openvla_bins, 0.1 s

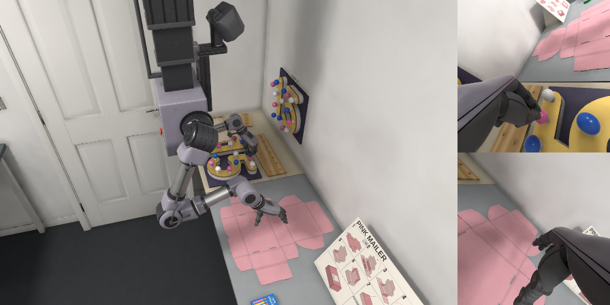R 176 295 1404, 5 84 54, 94 -22 25, 96, tips 15 -12 123, 26 105 124, 5 106 125, -16 106 122, -40 102 103. L 121 11 1860, 2 77 63, -86 -31 40, 0, tips 15 -44 124, 21 -52 126, 5 -49 124, -12 -41 61, -27 -38 55. Base. Camera 2082, -2 -78 -63

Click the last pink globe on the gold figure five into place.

128 128 128 128 128 128 255 128 128 128 128 128 128 128 128 128 128 128 128 128 128 128 128 130 130 128 128 128 0 128 126 128 128 129 128 128 130 128 128 128 128 128 128 129 128 128 128
